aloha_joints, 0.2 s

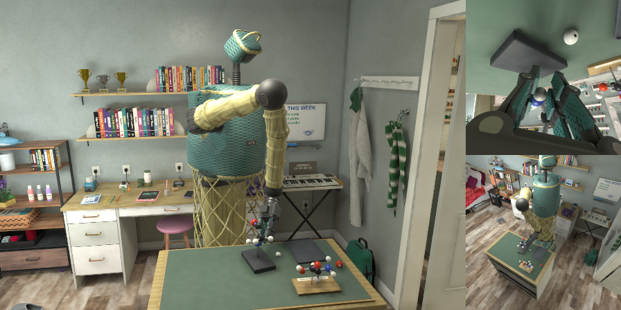R joints 111 -9 24 128 62 73 -147, 539 -129 95, 53 -53 -66, 84 43 33, 20. Torso joints 813. Camera 1572 -811 769, -86 44 -25, 46 89 -1
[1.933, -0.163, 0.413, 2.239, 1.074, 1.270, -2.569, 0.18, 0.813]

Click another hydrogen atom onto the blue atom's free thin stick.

[1.933, -0.168, 0.417, 2.240, 1.081, 1.275, -2.566, 0.00, 0.813]
